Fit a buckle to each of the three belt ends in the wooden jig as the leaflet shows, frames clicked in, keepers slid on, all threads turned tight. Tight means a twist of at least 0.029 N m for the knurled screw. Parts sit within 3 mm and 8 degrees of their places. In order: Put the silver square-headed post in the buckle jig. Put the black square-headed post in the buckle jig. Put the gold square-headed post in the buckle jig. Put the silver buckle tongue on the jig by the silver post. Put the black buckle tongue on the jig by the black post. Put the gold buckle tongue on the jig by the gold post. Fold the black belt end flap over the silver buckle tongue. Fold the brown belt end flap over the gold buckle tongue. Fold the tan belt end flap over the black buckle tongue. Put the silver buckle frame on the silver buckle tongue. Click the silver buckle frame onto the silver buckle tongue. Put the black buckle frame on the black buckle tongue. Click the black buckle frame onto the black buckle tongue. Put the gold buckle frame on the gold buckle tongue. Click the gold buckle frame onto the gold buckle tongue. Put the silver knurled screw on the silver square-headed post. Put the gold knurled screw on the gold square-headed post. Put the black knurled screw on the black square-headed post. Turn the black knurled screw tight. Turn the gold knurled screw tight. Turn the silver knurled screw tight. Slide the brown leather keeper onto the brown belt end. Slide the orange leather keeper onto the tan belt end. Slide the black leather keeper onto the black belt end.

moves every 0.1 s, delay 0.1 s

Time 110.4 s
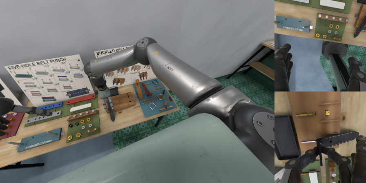C554 R443656342500600497530497405000t500491644i523586642m500506646r477581644e510552334 L389592280500600500592500538126t500576645i523426647m500426647r477426647e367513211 E478554

R502499500
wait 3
R500501501
R499503502500500501500
R500503501
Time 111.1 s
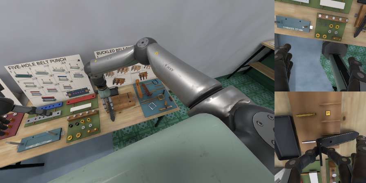C554 R443656342500600497530497405000t500491644i523586642m500506646r477581644e509552334 L389592280500600500592500538126t500576645i523426647m500426647r477426647e367513211 E478554

R501503501
R501503500
R501503500
R501504500
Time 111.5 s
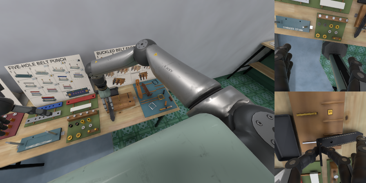C554 R443658343499600497530497405000t500491644i523586642m500506646r477581644e509553333 L389592280500600500592500538126t500576645i523426647m500426647r477426647e367513211 E478554

R501505500
R501505500
R501505500
R501505500
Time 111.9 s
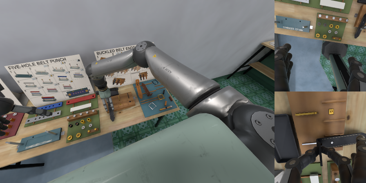C554 R443660343499600497530497405000t500491644i523586642m500506646r477581644e508555333 L389592280500600500592500538126t500576645i523426647m500426647r477426647e367513211 E478554

R502504500m500467478
R502502500
hold
hold
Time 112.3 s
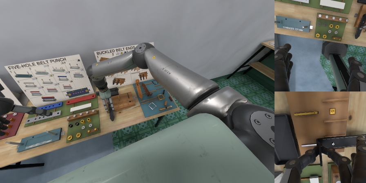C554 R443662344499600497530497405000t500491644i523586642m500506646r477581644e508556333 L389592280500600500592500538126t500576645i523426647m500426647r477426647e367513211 E478554

Rt500512495m500474485
Rt500504499m500491496
Rt500499500m500501500
hold
Rt500499499
